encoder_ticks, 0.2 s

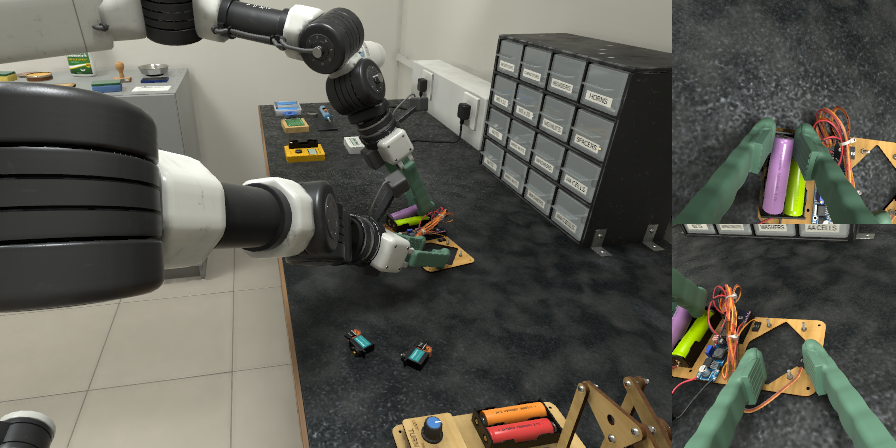R joints 124 -3 -121 63 -10 -30 -59, 850 121 24, 78 43 -45, 48 -88 0, 34. L joints 131 21 -107 55 -53 -5 138, 885 262 39, 50 -3 -86, 16 -98 13, 16. Torso joints 270. Camera 592 -479 421, 16 86 -48, 98 -18 0
3455,2013,668,2762,1936,1712,1382,34,3535,2285,833,2676,1441,1994,3618,16,270

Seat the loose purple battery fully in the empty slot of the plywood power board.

3446,2007,665,2748,1930,1720,1381,34,3533,2268,830,2641,1430,2018,3607,0,269
